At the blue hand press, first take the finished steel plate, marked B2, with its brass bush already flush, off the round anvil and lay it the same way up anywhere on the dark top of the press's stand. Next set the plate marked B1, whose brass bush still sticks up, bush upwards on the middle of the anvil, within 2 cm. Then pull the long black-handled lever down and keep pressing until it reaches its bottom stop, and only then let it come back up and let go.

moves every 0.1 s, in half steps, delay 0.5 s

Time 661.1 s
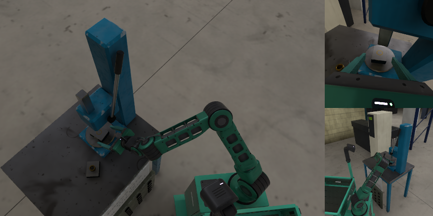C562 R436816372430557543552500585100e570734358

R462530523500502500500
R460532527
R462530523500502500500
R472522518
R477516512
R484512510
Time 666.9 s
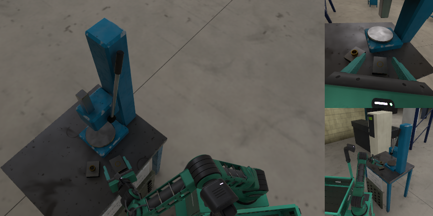C562 R449825335464558573590500544100e549735298

R457508493500514500500e449630471
R466506498499512502500e456624490
R464504499499510502500e462616508
R464504496500510503500
R467502493500510500500
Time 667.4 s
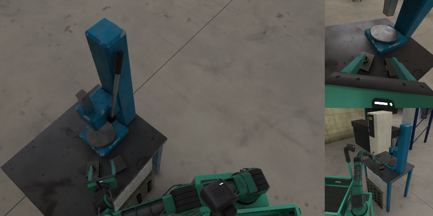C562 R432829334482562577597500523100e533761276

R467506493500510500500
R470506496497510500500
R474504497497510500500
hold
R493498502
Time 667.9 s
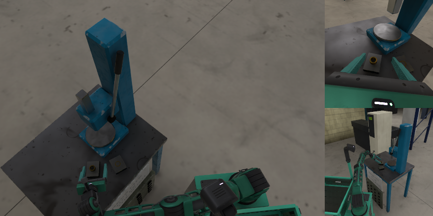C562 R423831332490562578599501512100e523794270

hold
hold
hold
hold
R496498499
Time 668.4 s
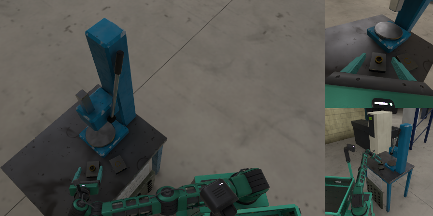C562 R418832331497563578600499505100e518804282

hold
hold
hold
R500512503e499502502
R501528508e503496487
R504542511e501502486
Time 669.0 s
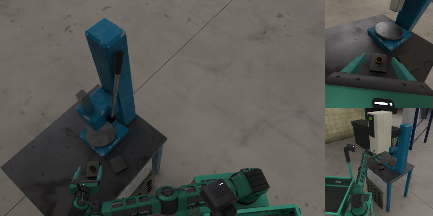C562 R418832331496563577600500505100e518803282

R506548515e499510494
R503544513e497514503
R501528508503502500500e497512510
R500514503e497508513
R500504500500500500500e497504513
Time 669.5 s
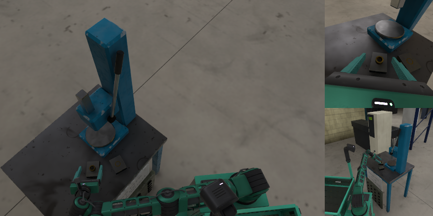C562 R418836333496563577600500505100e519803280

Re497500513
R498498499500500500460
R497500497500500500460
R498500499500500500460
R500498497
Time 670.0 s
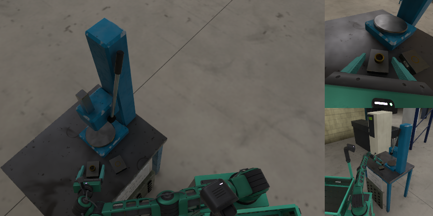C562 R419845336497563578600500504100e519805277

R500498497500500500460
R500498497500500500460
R500496497500500500490
R500488497500500500490
R500476497500502500490
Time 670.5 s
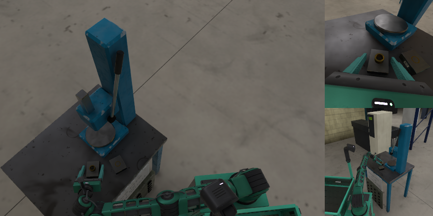C562 R419845336497563578600500504077e519805277

R500466497
R498462499
R498464493
hold
R499486494503498500500
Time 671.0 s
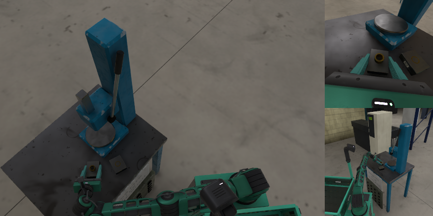C562 R419844336497563577600500505068e519805277

hold
R499492494503500500500
hold
R500492497
R500490497502500501500
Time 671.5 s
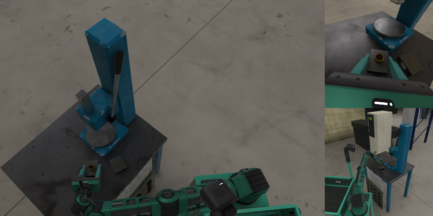C562 R419839335497564577600500504068e519803279

hold
hold
hold
hold
R501490496
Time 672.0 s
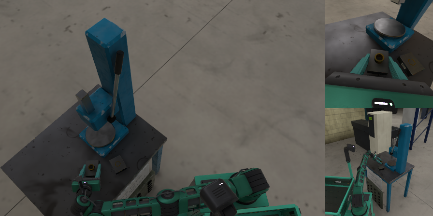C562 R419839336497563578600500504068e519803278

R502490494
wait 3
R503476497502496501500
R506458499502492501500
R513430506502486501500
R518418520501480498500
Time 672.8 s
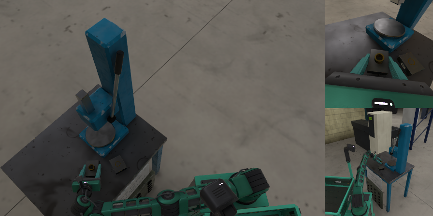C562 R419839335497563578600500504068e519802277

R519422537501472498500
R515442551501468498500
R512462561501466498500
R507476570500464500500
R506486578500462500500
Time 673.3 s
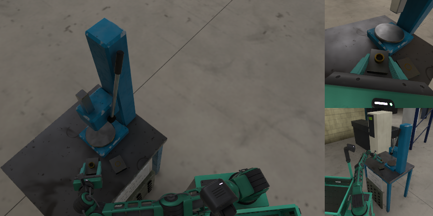C562 R420831338490563577599501512068e522793272

R508488579500462500500
R508490579500464500500
R508488582500464500500
R508488579500464500500
R508488569502468501500
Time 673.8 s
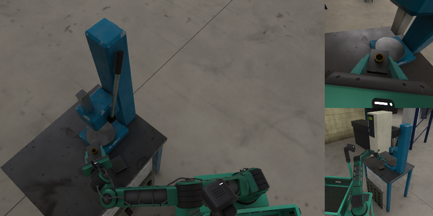C562 R422822355468563571591500542068e537754280

R506502549502476501500
R504514529500486500500
R501516511500494500500
R499518504500498503528
R500510497
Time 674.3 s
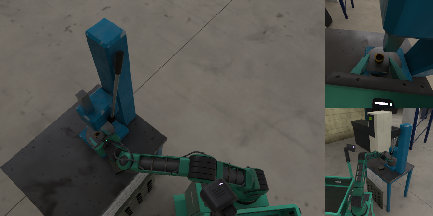C562 R424822376446563556572499570068e548736301

R504500498500500500500
hold
hold
hold
hold
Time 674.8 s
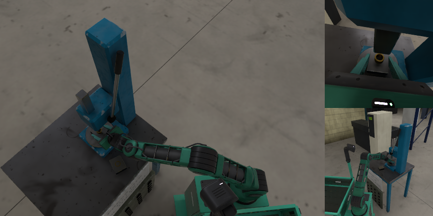C562 R423827383441563550565500576068e549734309

hold
hold
R500500497
R500502497
hold
hold
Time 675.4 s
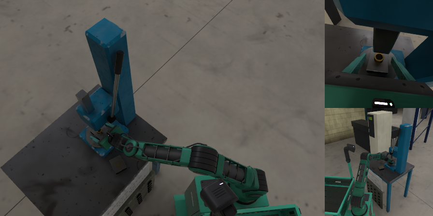C562 R424827383441563550565500576096e550734309

hold
R512488489
R523474478502500501500
R539454462502500504500
R551444451
R560430443502502504500
R564428441502502504500
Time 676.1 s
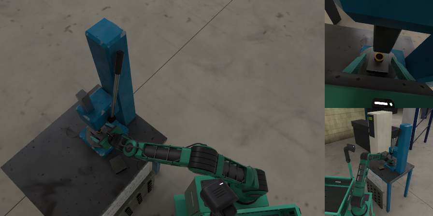C562 R424828382441563550565500576096e549734309

R566422443503500505500
R563418448503500505460
R557412462504502508460
R553402476505502512460
R545398493506502515500
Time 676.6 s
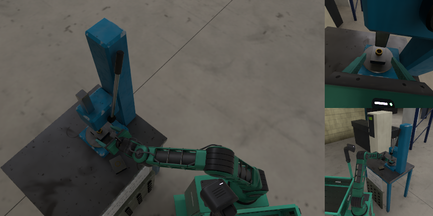C562 R436814372439560551565501576096e562723304

R537390505508502519483
R530390517508502522500
R529386524509502523500
R527390527509502523500
R525388526509502523500
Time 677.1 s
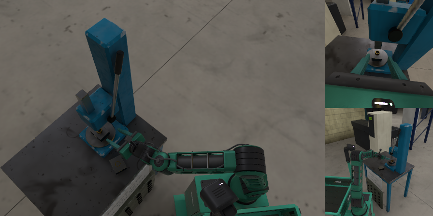C562 R452791362434553554565504576056e585710301

R527386527509502523500
R527386527509502523500
R528388526509502523500
R530388527509502523500
R530386527509502523500
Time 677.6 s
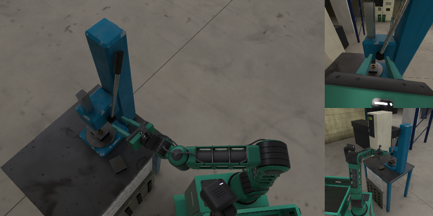C562 R460762368426535558565512575050e604704303

R528386526509502523500
R526390524509502523500
R530384527510502526500
R527390527509500523500
R523392529509500523500
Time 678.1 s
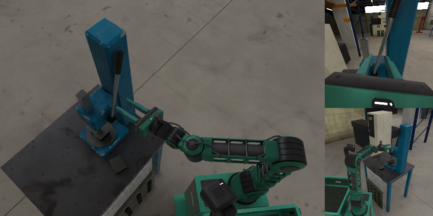C562 R468732376422514561562520575050e617702305

R498410537508502519500
R474434544505502512500
R457462542
R457478537502500504500
R460490527e437508507
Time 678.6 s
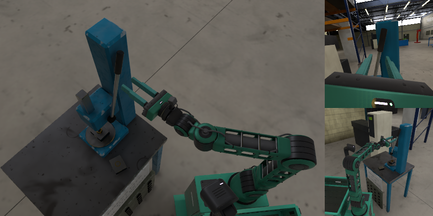C562 R475702385422493562558527577050e626701306

R475494518e451508503
R485496503
hold
hold
R500498497501500498460
